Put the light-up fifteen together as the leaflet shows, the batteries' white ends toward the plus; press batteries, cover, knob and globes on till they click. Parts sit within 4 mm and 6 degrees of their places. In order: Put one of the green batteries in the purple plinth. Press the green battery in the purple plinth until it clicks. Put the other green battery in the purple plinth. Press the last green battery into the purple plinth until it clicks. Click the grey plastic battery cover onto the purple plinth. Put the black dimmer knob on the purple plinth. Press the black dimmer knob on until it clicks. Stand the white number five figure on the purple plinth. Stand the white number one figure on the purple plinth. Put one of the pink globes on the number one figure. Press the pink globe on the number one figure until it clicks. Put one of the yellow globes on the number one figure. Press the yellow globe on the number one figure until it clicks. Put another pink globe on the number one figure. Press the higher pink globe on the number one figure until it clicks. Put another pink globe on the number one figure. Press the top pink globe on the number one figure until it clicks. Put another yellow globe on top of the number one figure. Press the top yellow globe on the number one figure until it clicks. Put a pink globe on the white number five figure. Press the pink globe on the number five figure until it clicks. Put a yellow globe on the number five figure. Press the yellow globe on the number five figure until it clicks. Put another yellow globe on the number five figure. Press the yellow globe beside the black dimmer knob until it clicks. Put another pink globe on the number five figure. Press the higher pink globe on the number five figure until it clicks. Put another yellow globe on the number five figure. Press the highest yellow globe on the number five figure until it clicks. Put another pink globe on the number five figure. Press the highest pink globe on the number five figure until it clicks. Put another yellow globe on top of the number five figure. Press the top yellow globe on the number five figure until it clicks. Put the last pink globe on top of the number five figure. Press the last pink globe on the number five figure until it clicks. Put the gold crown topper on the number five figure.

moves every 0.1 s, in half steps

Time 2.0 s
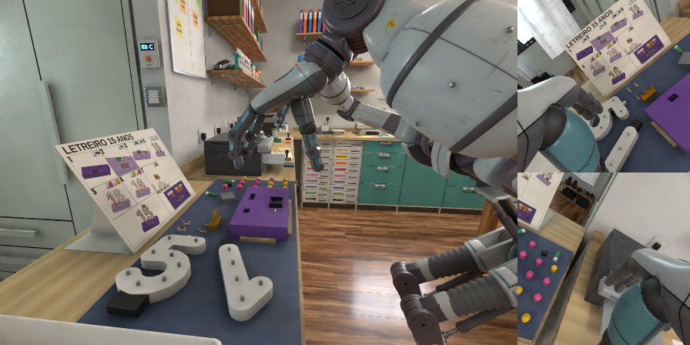C515 R543521537500600500405500530119t521486652i530630654m506630655e632507617 L509525367500600499595499470119t521514652i530370654m506370654e607533299

hold
R500494500e492506498 L500494500
R501482498e480520496 L502482501e508474496
R503468499e471522491 L503466499e516450495
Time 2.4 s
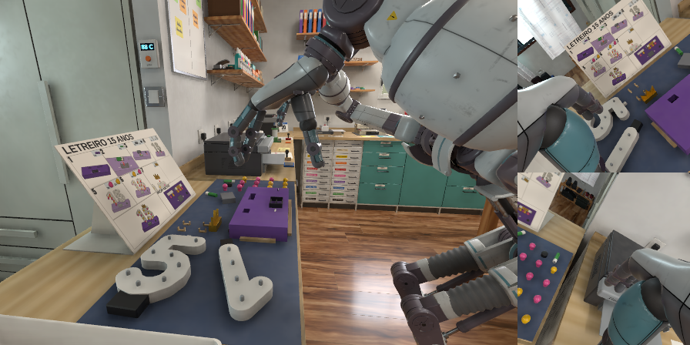C515 R543519537500600499404500530119t521486652i530630654m506630655e631509616 L509522367500600499595499470119t521514652i530370654m506370654e608530299

R502454501e470514489 L503454499e526422491
R502444501502500501500e471500485 L502444501e532400491
R501444498e476492484 L499446502e529402494
R499454497e481486486 L500452500501500503500e520428496
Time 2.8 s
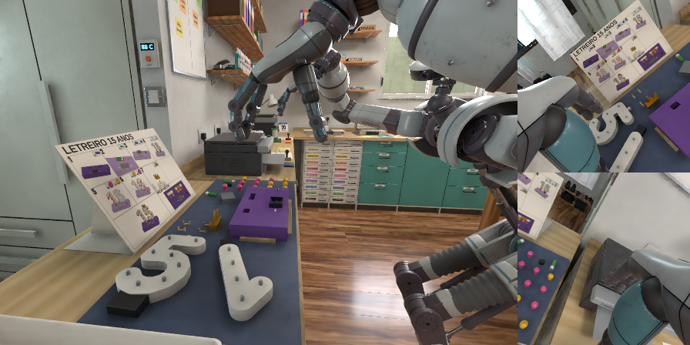C515 R543507537499600500404500530119t521486652i530630654m506630655e625509613 L510511367501600499595499470119t521514652i530370654m506370654e615509297

R498458499500500500500e487484490 L498458499e513442498
R498458499e487484490 L496456499e511442499
R500460500e487484488 L497460501e508444500
R500464500e487484488 L499462502e506450500
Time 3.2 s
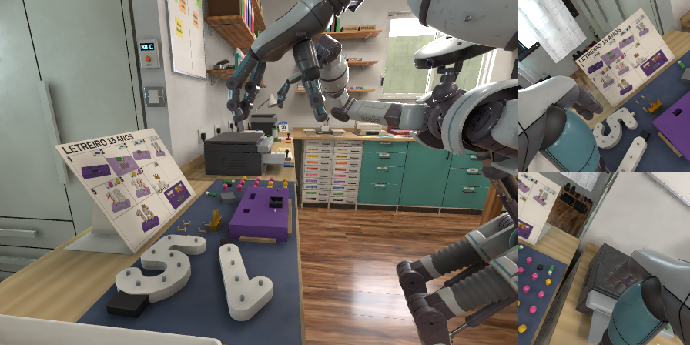C515 R543499537500600499404500530119t521486652i530630654m506630655e622506611 L509503367500600500595500470119t521514652i530370654m506370654e618496297

R498460499e485486487 L500460500500500500500e508446500
R498464499e482492484 L500464500e506450500
R498476499e486500485 L497476501e503464499
Re485512487 Le501482498
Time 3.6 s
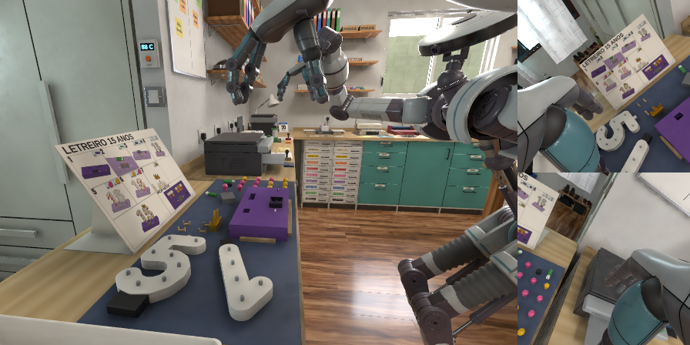C515 R543491537499600499404500529119t521486652i530630654m506630655e619504608 L509495367500600499595500470119t521514652i530370654m506370654e619485297

R497502501501500498500
hold
R500496500 L500496500500500500500
hold
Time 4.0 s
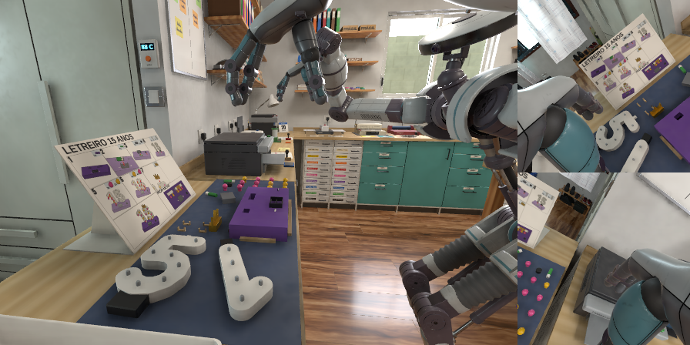C515 R542492537500600500404500530119t521486652i530630654m506630655e618506607 L509496367500600499595500470119t521514652i530370654m506370654e619485297

hold
B499502501
B498507504
B497513507
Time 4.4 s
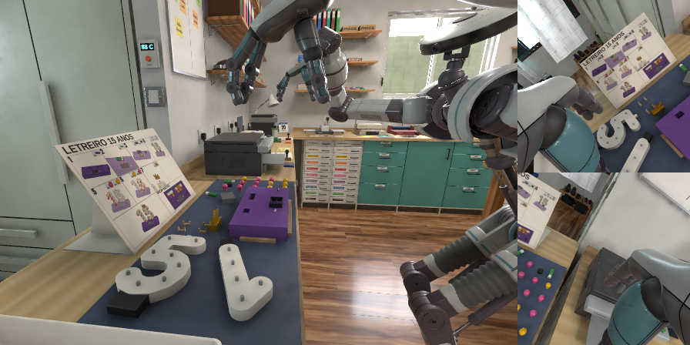C515 R542492535500600499404500529119t521486652i530630654m506630655e617506606 L510495365500600499596500471119t521514652i530370654m506370654e620484295

B496520510
B494525513
B493529516
B492532518
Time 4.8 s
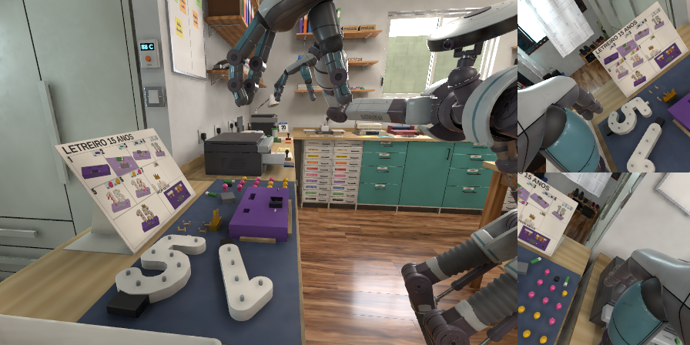C515 R538492517500600500403500525119t521486652i530630654m506630655e611506593 L513496345500600499597500475119t521514652i530370654m506370654e625484283

B491534518
B491535519
B491535519
B491535519
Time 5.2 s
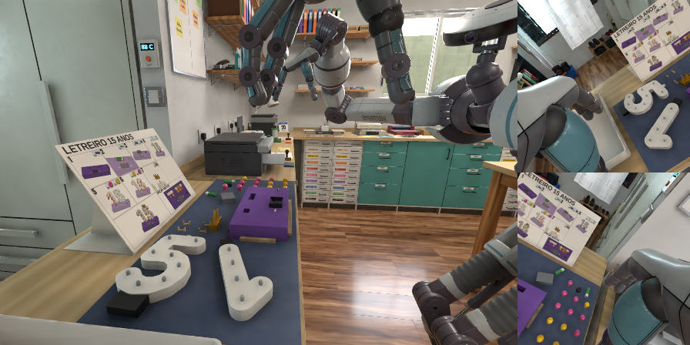C515 R534492492500600500402500519119t521486652i530630654m506630655e602506572 L519496320500600500598500480119t521514652i530370654m506370654e634484264

B492533518
B493530516
B493526514
B494521512
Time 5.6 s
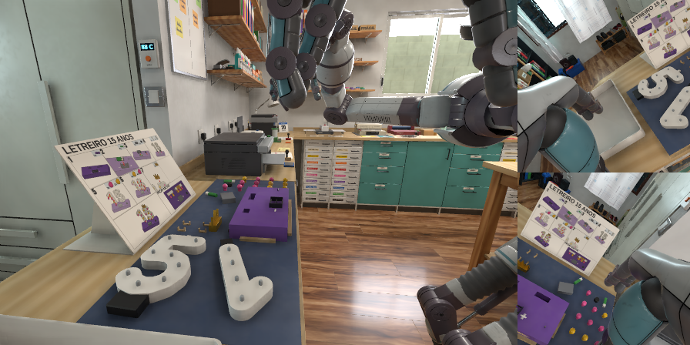C515 R532492474500600500401500515119t521486652i530630654m506630655e596506554 L524496300500600500599500484119t521514652i530370654m506370654e643485248

B496516509
B498510505
hold
hold
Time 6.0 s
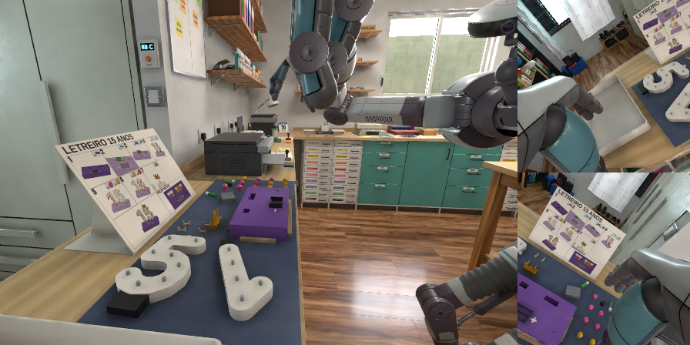C515 R531492466500600500401500513119t521486652i530630654m506630655e594506548 L526496292500600500599500486119t521514652i530370654m506370654e646485242

hold
hold
hold
hold
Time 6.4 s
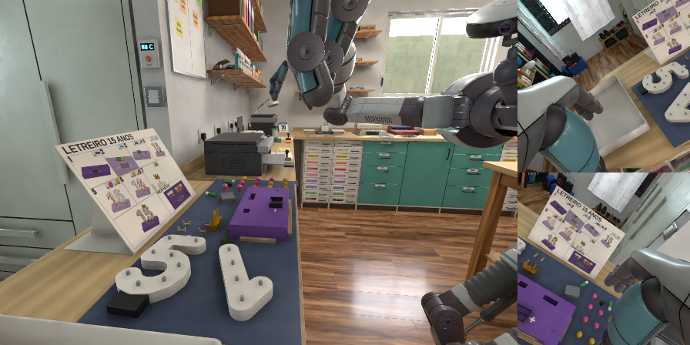C515 R532492467500600500401500513119t521486652i530630654m506630655e594506548 L526495293500600499599500486119t521514652i530370654m506370654e646484242

hold
hold
hold
hold
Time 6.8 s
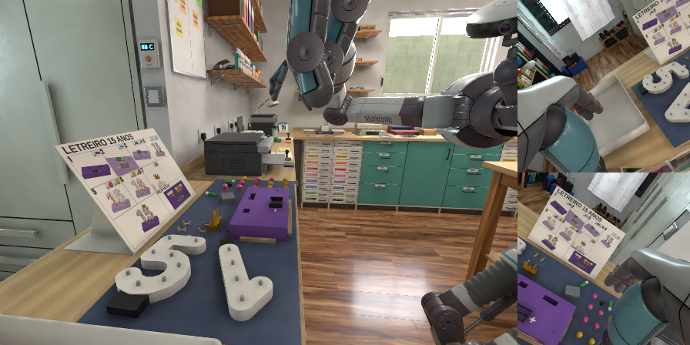C515 R531492467500600500401500513119t521486652i530630654m506630655e594506548 L526495293500600499599500486119t521514652i530370654m506370654e646484242

E498501
E481505
E451512
E418520
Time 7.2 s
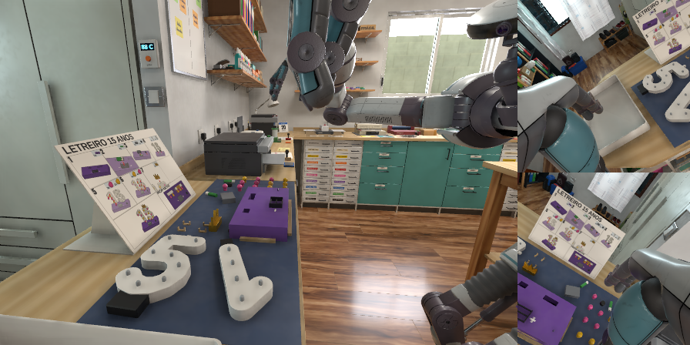C515 R531492467500600500401500513119t521486652i530630654m506630655e594506548 L526495293500600499599500486119t521514652i530370654m506370654e646484242

E395526
E391527
E408523
E441514
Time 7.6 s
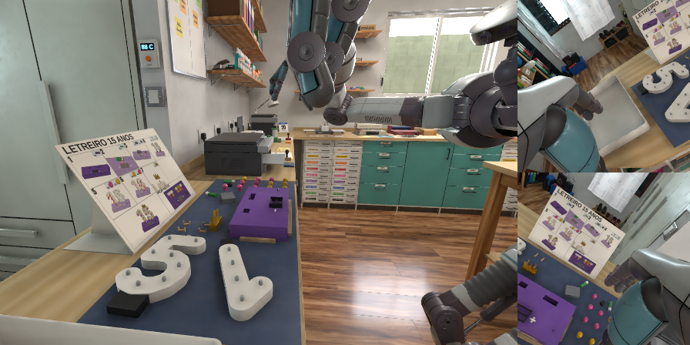C515 R531492467500600500401500513119t521486652i530630654m506630655e594506548 L526495293500600499599500486119t521514652i530370654m506370654e646484242

hold
hold
hold
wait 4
Ri499500500m500492500
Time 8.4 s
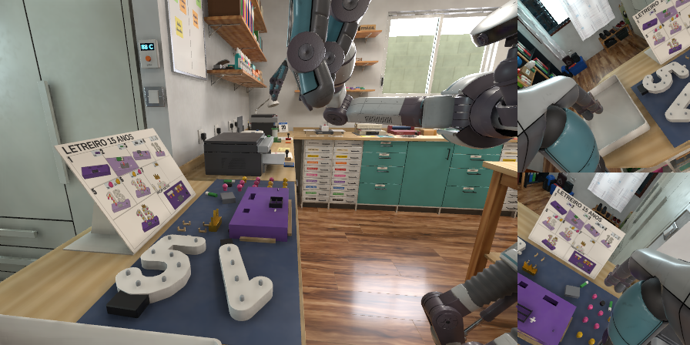C515 R531492467500600500401500513119t521486652i530630654m506630655e594506548 L526495293500600499599500486119t521514652i530370654m506370654e646484242

Ri496500500m500468494
Ri493500499m501438471
Ri493500499m502435445
Rm502459451
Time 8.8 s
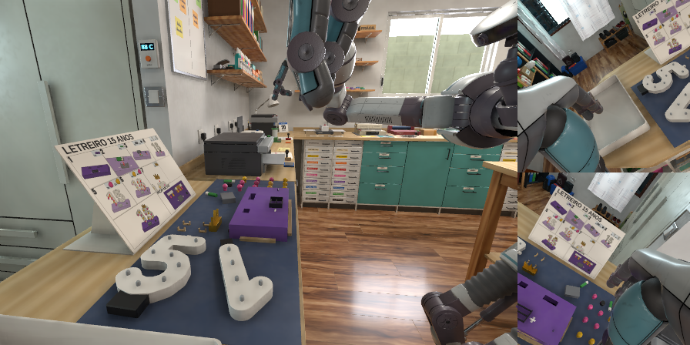C515 R531492467500600500401500513093t521486652i524629653m507569627e594506548 L526495293500600499599500486119t521514652i530370654m506370654e646484242

hold
Rm501497491
Rm501499493
R498502500t500501500i500493502
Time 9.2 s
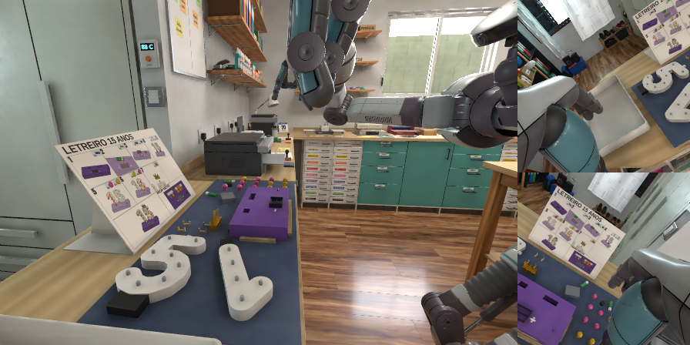C515 R531492467500600500401500513086t521486652i522629653m508555597e594506548 L526495293500600499599500486119t521514652i530370654m506370654e646484242

R487514510502500500500t500504501i500489502e514490514
R471534522506500499500t500507501i500486501e533474532
R451556537508498499500t500510501i500488500e549462544
R434574550510498501500t500511501i500489500e546478540
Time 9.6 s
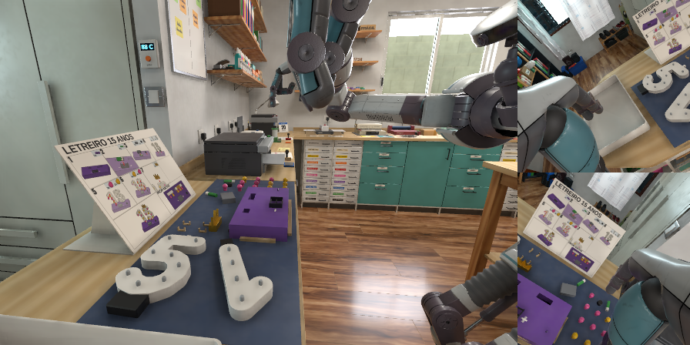C515 R525499471501600504401501513071t522493653i522614654m509555593e600501553 L526495293500600500599500486119t521514652i530370654m506370654e646484242

R426584559510498501500t500511500i500490500e530512526
R421590558512498500500t500511500i500489500e512532510
R419592558512498500500t500511500i500489500e509536509
R421588558512498502500t500511500i500494500
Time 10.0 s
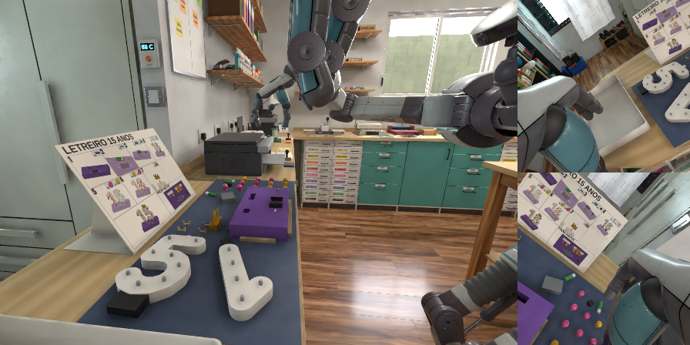C515 R509517483502599513401501512051t522507653i522601654m509555593e603505556 L526495293500600499599500486119t521514652i530370654m506370654e646484242

R423588557514498502500t500511500i500496500
R423586555514498502500t500501500i500497500
R423588555514498502500t500509500i501486499m500500498
R421590558515498504500t499500500i499500500m499500500
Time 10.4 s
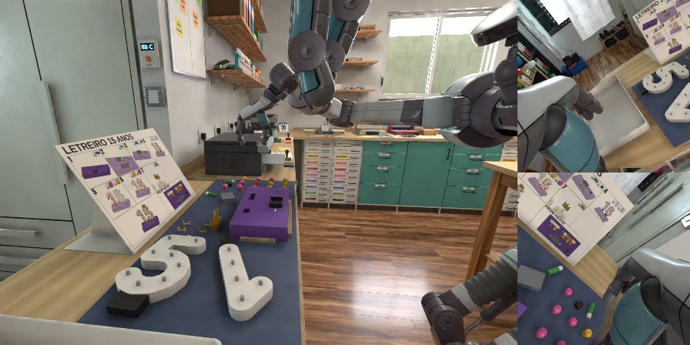C515 R493536496502597523401500510040t522515653i522594654m509555593e601512554 L526495293500600499599500486119t521514652i530370654m506370654e646484242

R421590558514498502500t499504500m500500501
R423588555512498502500t500501500m500500501
R427588553510498503500
R432590550510498503500
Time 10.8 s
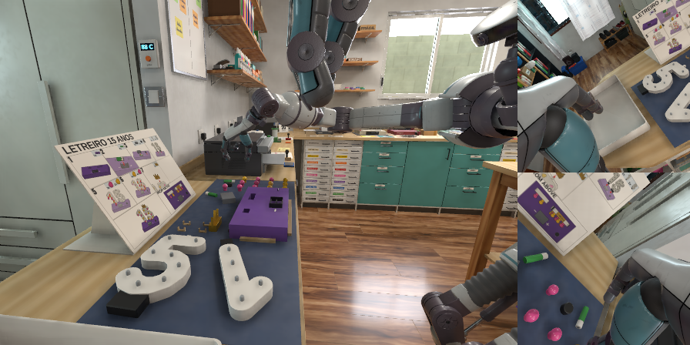C515 R477554508503595531400500509037t521519653i521597654m509555593e598519550 L526495293500600499599500486119t521514652i530370654m506370654e646484242

R454576533
R480560515
R497532505
hold
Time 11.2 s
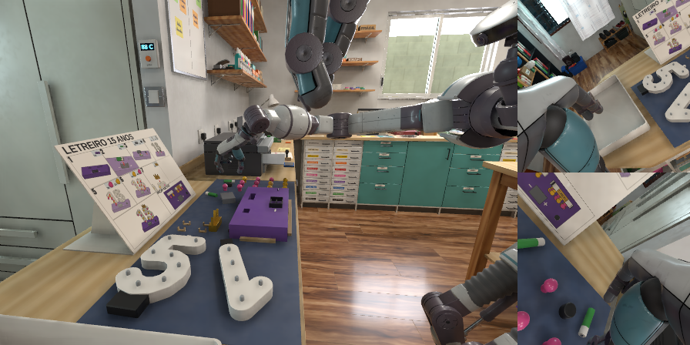C515 R471567513502594534400499509037t521519653i521597654m509555593e596525548 L526496293500600499599500486119t521514652i530370654m506370654e646484242

R500498500
hold
hold
hold
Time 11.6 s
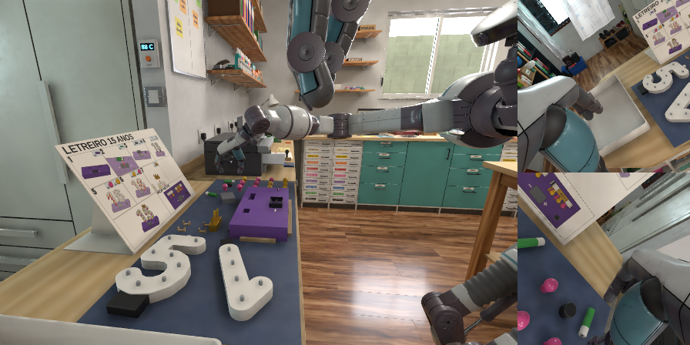C515 R471567513501594534400498509037t521519653i521597654m509555593e597525548 L526495293500600499599500486119t521514652i530370654m506370654e646484242

R497508505e500496502
R493516511502500502500
R492526513
R493534511500500502500
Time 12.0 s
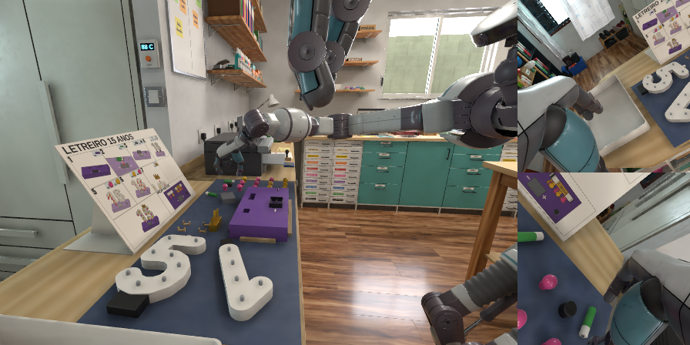C515 R469571515501594535400498509037t521519653i521597654m509555593e597526548 L526495293500600499599500486119t521514652i530370654m506370654e646484242

R495536507
R498532502
R500526500
R500518500
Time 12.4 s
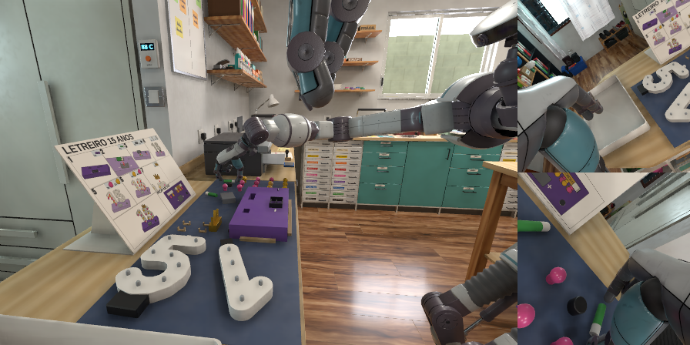C515 R469578516500594535400497509037t521519653i521597654m509555593e597529548 L526495293500600499599500486119t521514652i530370654m506370654e646484242

R500510500
hold
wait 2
Rt501505500i501497500
Rt501506500i501495500
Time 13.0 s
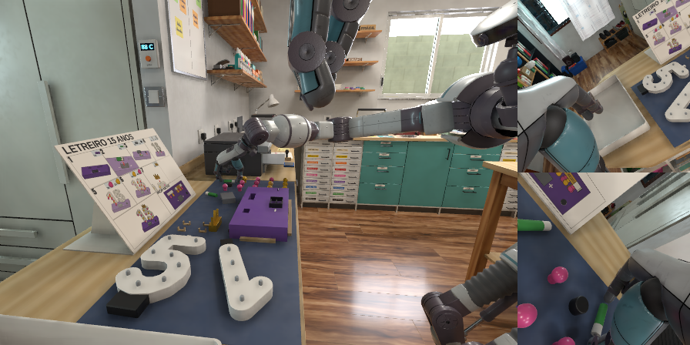C515 R469578516500594535400497509036t520519653i521596654m509555593e597529548 L526495293500600499599500486119t521514652i530370654m506370654e646484242

hold
Rt501506500i500496500
Ri500496500
Ri500496500
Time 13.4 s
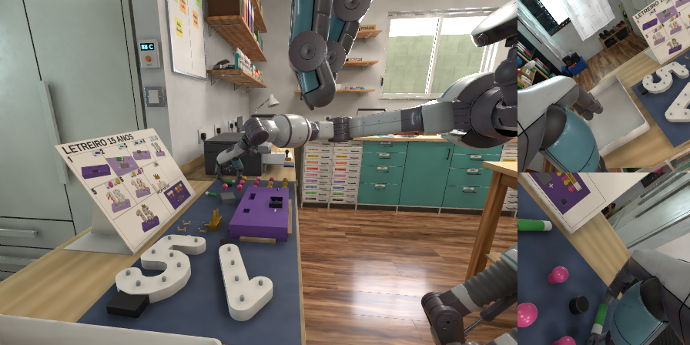C515 R469578516500594535400497509031t520522654i522591654m509554593e597529548 L526495293500600499599500486119t521514652i530370654m506370654e646484242

Rt501506499i500496500
Ri500496500
Rt501502500i500499500
Rt502506499i501496499m500500499
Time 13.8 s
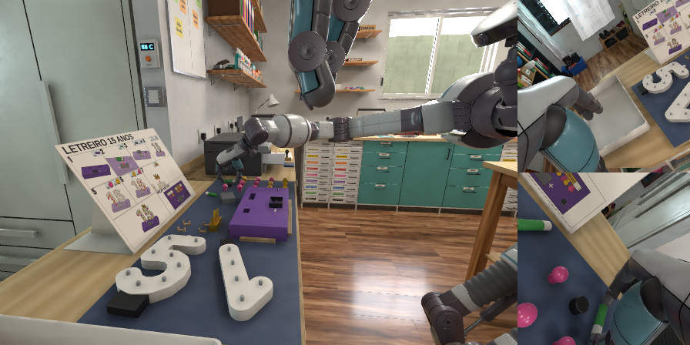C515 R469578516500594535400497509029t520522653i522590655m509554593e597529548 L526495293500600499599500486119t521514652i530370654m506370654e646484242

Rt502510499i501491499m500499496
Rt502514498i501489498
R500496500m500500496
R498482500t502515498i501489498m500500496
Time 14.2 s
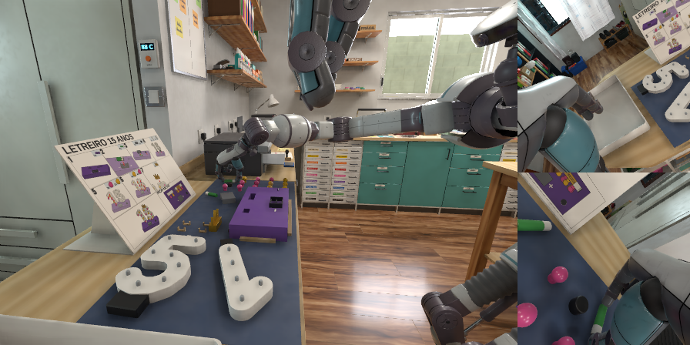C515 R469577516500594535400497509027t521524653i522588655m509554588e597529548 L526495293500600499599500486119t521514652i530370654m506370654e646484242

R505460491500494500500m500500496e503478508
R518436471500484500500t501513498m500500496e508468515
R536430440500468500500m500500496e517474522
R554448408500452500500e526486527
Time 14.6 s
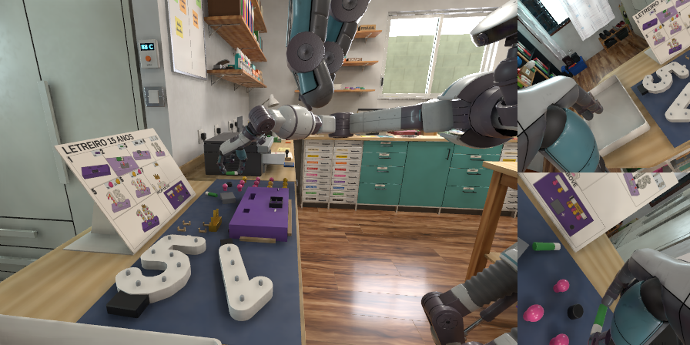C515 R474565507494594535400497491027t521524653i522589655m509554583e599524551 L526495293500600500599500486119t521514652i530370654m506370654e646484242

R563466388500440500500m500500496e528492526
R568480381500434498500e523496521
R568492379499432496500e518498516
R568498381499430496500i502488498m500502498e512498510
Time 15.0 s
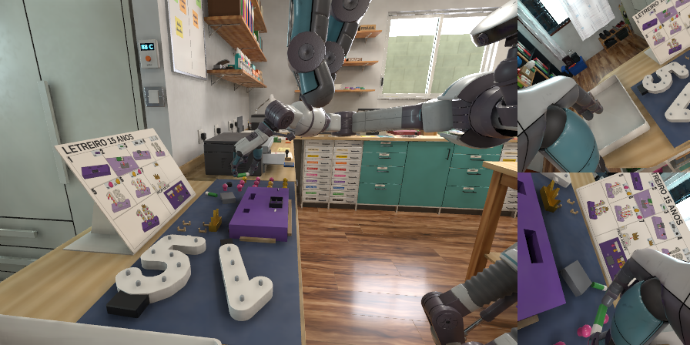C515 R487561481478593529416498446027t521524653i522589655m509554580e604523555 L526495293500600500599500486119t521514652i530370654m506370654e646484242

R568498381498430498500e507502505
R568500379498430498500e497506496
R568498379497430496500e486504488
R566496380497432496500e477502481
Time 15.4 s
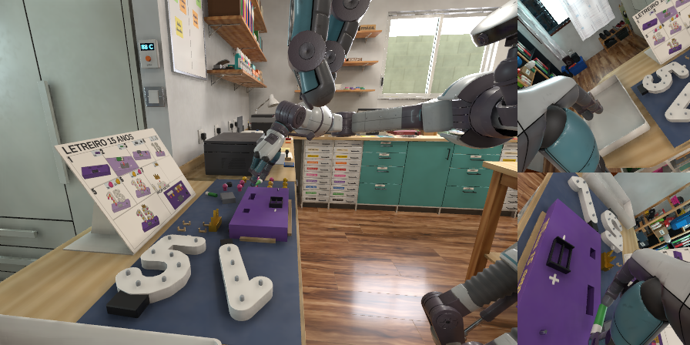C515 R501561455467593515453498412028t521524653i523589655m509556579e604524555 L526495293500600499599500486119t521514652i530370654m506370654e646484242

R564494382497438496500
R562494384499446496500
R550506408499460496500
R525522450498478498500
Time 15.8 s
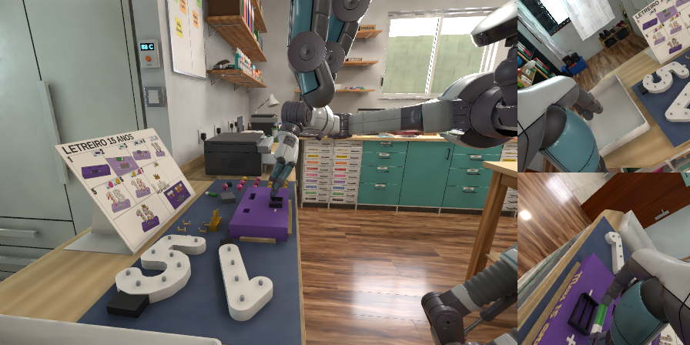C515 R512561433465593504486499401028t521524653i523589655m509556579e597525548 L526495293500600499599500486119t521514652i530370654m506370654e646484242

R508526483
hold
R500504500
hold
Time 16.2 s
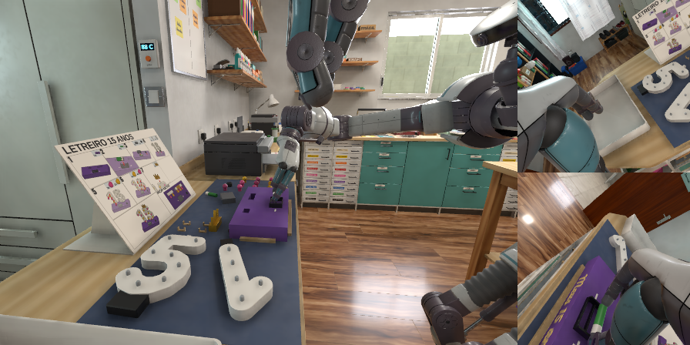C515 R513563432465594502487498401028t521524653i523589655m509556579e597527547 L526495293500600499599500486119t521514652i530370654m506370654e646484242

hold
hold
R496502499498500500500
R492504497496500501500
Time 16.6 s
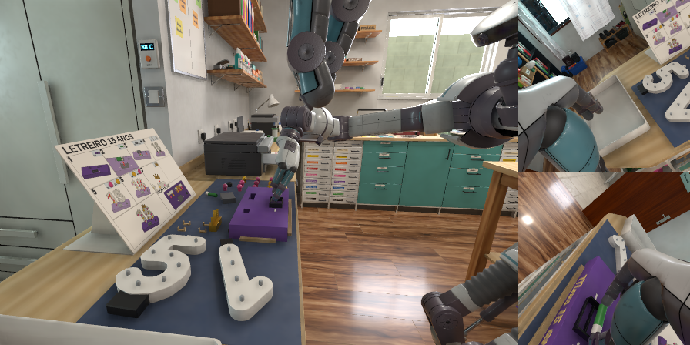C515 R512564432465594501487497401028t521524653i523589655m509556579e597528547 L526495293500600499599500486119t521514652i530370654m506370654e646484242

R493508497
R498508498
R500506500
hold
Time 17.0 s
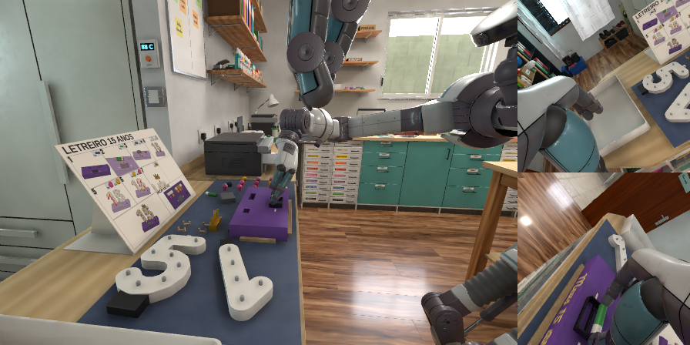C515 R511565432465594501487496401028t521524653i523589655m509556579e597529547 L526495293500600499599500486119t521514652i530370654m506370654e646484242

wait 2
Rt500506499i500494499
Rt499500500i500499500
Rt500499500i500501500
hold
Rt501500500i500501500
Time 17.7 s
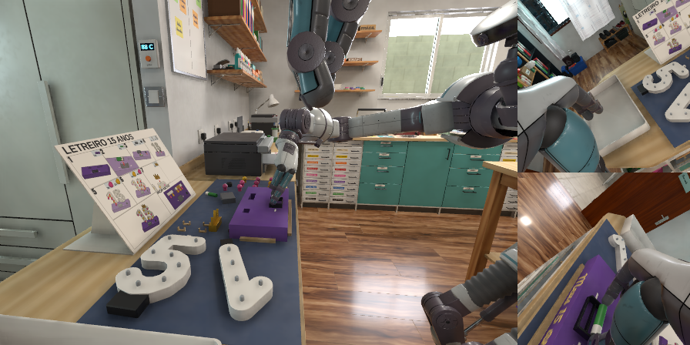C515 R512565432465594501487496401031t521522653i522590655m509556579e597529547 L526495293500600499599500486119t521514652i530370654m506370654e646484242

Rt500499500i500501500
Rt500497500i500503500
hold
Rt500499500m500499503
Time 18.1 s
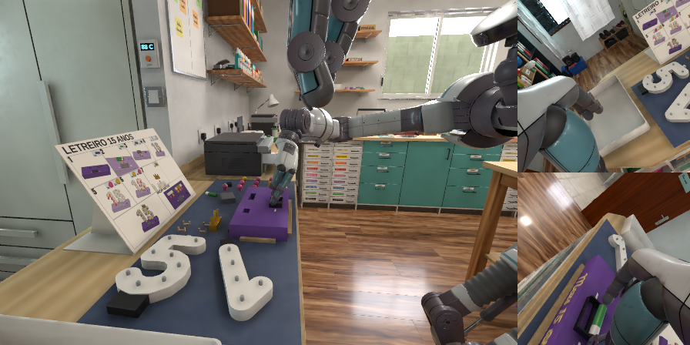C515 R512565432465594501487496401034t520520653i522593655m509556579e597529547 L526495293500600499599500486119t521514652i530370654m506370654e646484242

Rt501501500m500500507
R500494502i499501500m500500507
R499484504m500500507
R497480507m500500506
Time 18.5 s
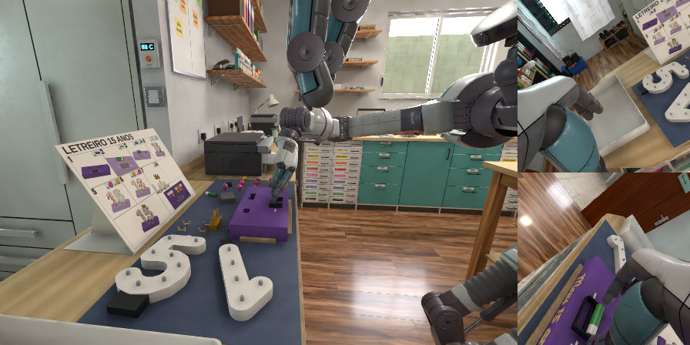C515 R511563432464593501487496401033t521521653i521594655m509555587e597529547 L526495293500600499599500486119t521514652i530370654m506370654e646484242

Rm500499506
Rm500499505
Rm500500502
Rm500500501
Rt500504500i500496500
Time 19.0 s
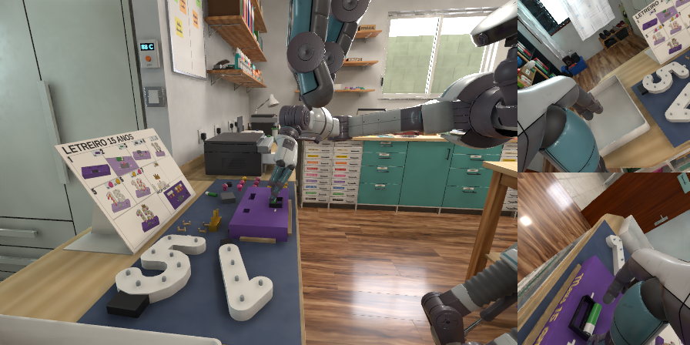C515 R511562433465594501487496401033t521521653i521594655m509555592e597528547 L526495293500600499599500486119t521514652i530370654m506370654e646484242

Rt500507500i501492500
Rt500510500i501489500
Rt500511500i501489500
Rt500511500i501489500
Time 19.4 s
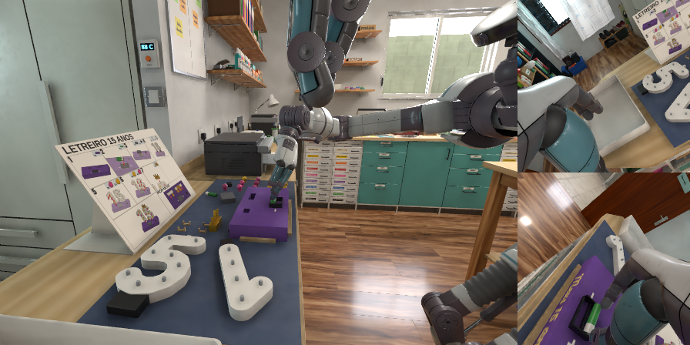C515 R511562433465594501487496401016t521532653i523582655m509554592e597528547 L526495293500600499599500486119t521514652i530370654m506370654e646484242

Rt500510500i501494500
Rt500503500i500499500
Rt500503500
Rt500504498i501491498m500500499
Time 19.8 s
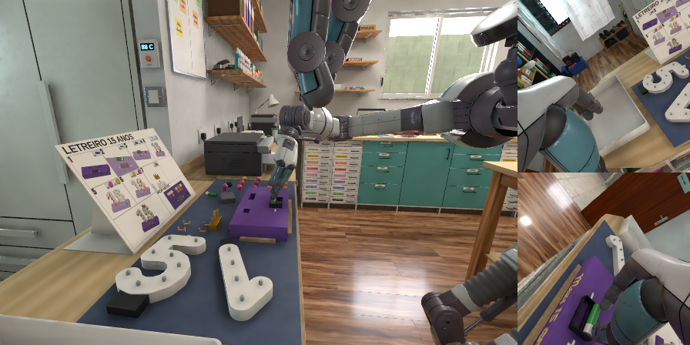C515 R511562432465593501487496401009t521539653i523581655m509555592e597528547 L526495293500600499599500486119t521514652i530370654m506370654e646484242

R500500500m500500498
Rt500504499i501491498m500500497
Rt500503500i500496499m500500497
Rt500496501i500504501m500500502
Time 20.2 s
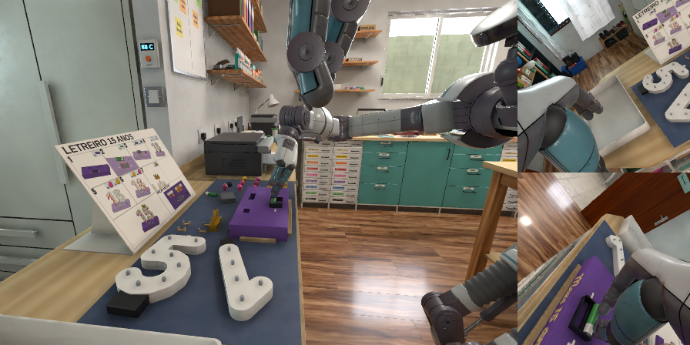C515 R511562432465594501487496401000t522544652i524571653m509555589e597528547 L526495293500600499599500486119t521514652i530370654m506370654e646484242

Rt500498501i500502501
R500504500i499504501
R500510500t500500501e500498500
R500516498500502500500e502500502
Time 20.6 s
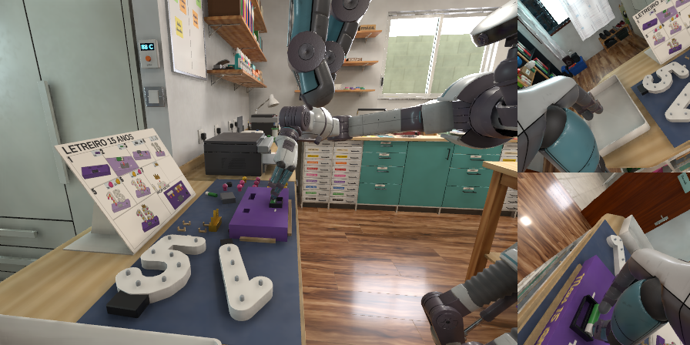C515 R511563432464593501487496401003t522541653i524574654m509555592e597528547 L526495293500600499599500486119t521514652i530370654m506370654e646484242

R500520498i500502501
R500526498
R498526498i499503501
R496528499t501499500i499504501
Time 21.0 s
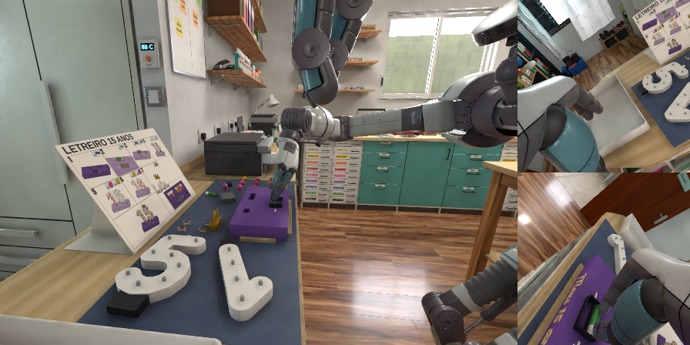C515 R512564432464593501486496401003t520541653i524574655m509555593e597528547 L527495293500600499599500486119t521514652i530370654m506370654e646484242

hold
R494512501
R492486501t503499500
R494474499t503499500i499504501
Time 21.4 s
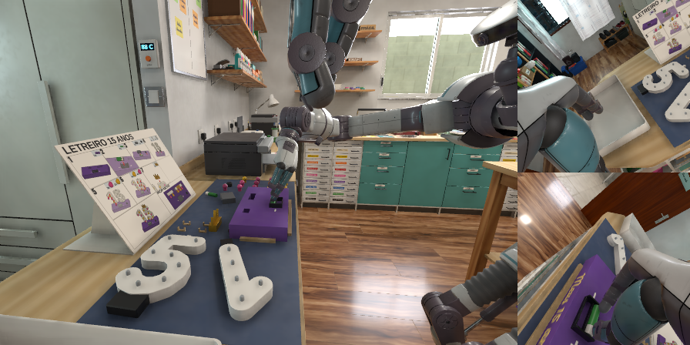C515 R511563432465594501487496401006t521540653i523577655m509555593e596528547 L526496293500600499599500486119t521514652i530370654m506370654e646485242

R498478498t501500500i500501500
Ri500499499
Ri500498499
hold
